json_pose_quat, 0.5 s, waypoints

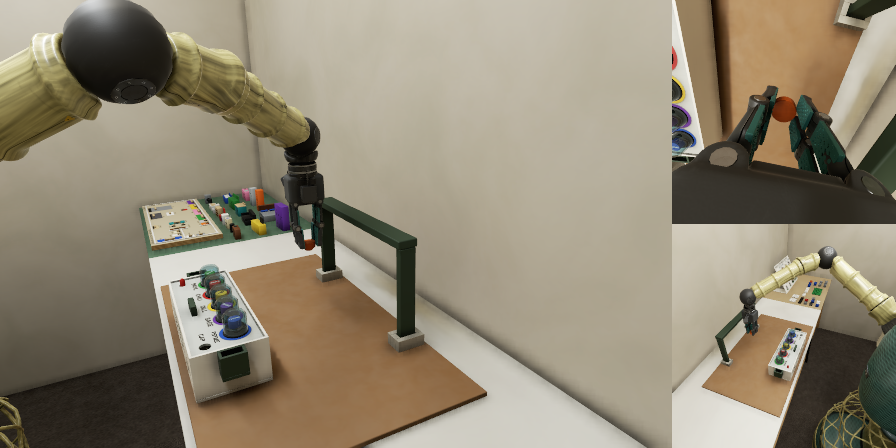R 841 -169 200, 1 -1 -100, 98 -18 1, 28. Base. Camera 436 -1068 538, 45 84 -30, 87 -48 -5
{"arm": {"position": [0.841, -0.169, 0.200], "rotation": [0.005, 0.767, 0.642, 0.001], "gripper": 0.028}, "base": [0.000, 0.000, 0.000]}

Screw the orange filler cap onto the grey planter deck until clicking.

{"arm": {"position": [0.732, -0.231, 0.199], "rotation": [0.001, 0.842, 0.540, -0.002], "gripper": 0.001}}
